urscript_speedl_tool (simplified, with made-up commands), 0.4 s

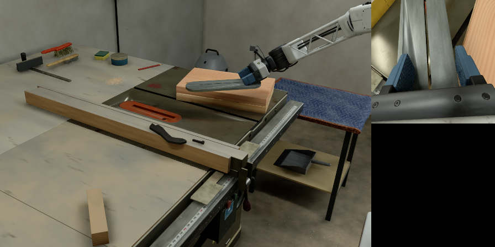R 272 630 1657, -86 50 -10, -12 0 99, 64. Camera 1672, 1 46 89, 100 -2 0

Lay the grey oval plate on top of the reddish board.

speedl(in_tool([-0.041, 0.216, -0.074, -0.24, 0.01, 0.12]), a=5)
rq_move(108)
